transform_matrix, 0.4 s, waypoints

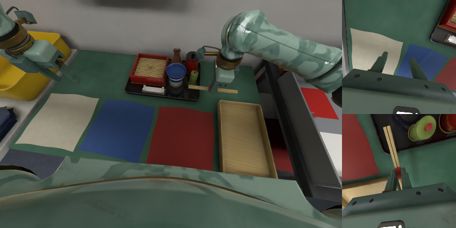R 490 -135 67, 0 1 -100, 100 -4 0, 13. L 412 381 149, 8 -1 -100, 1 -100 1, 60. Base. Head 6 64. Camera 177 6 439, 43 4 -90, 10 -100 0
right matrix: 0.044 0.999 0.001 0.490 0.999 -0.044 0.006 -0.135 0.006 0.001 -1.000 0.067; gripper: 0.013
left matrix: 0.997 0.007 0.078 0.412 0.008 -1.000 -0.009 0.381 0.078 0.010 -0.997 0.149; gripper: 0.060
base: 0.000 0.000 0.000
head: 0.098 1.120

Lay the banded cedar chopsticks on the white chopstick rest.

right matrix: 0.044 0.999 0.002 0.488 0.999 -0.044 0.010 0.024 0.010 0.002 -1.000 0.066; gripper: 0.009
left matrix: 0.997 0.007 0.078 0.412 0.008 -1.000 -0.010 0.381 0.078 0.011 -0.997 0.149
head: 0.099 1.118
